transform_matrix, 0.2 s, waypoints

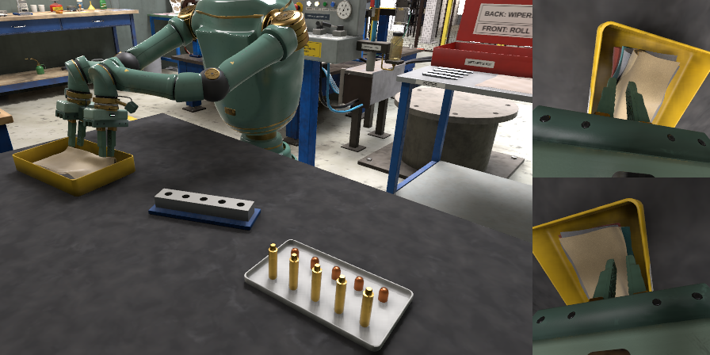R 681 -109 55, 26 -2 -97, -95 -17 -25, 16. L 657 39 56, 24 13 -96, 95 18 26, 16. Base. Camera 1099 1095 486, -65 -63 -44, -70 72 0
right matrix: 0.160 -0.953 0.259 0.681 -0.985 -0.171 -0.021 -0.109 0.064 -0.251 -0.966 0.055; gripper: 0.016
left matrix: -0.201 0.951 0.236 0.657 0.976 0.176 0.125 0.039 0.078 0.255 -0.964 0.056; gripper: 0.016
base: 0.000 0.000 0.000

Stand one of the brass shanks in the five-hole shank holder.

right matrix: 0.157 -0.958 0.242 0.676 -0.985 -0.168 -0.026 -0.111 0.065 -0.234 -0.970 0.067
left matrix: -0.200 0.955 0.217 0.652 0.977 0.177 0.120 0.038 0.076 0.236 -0.969 0.067
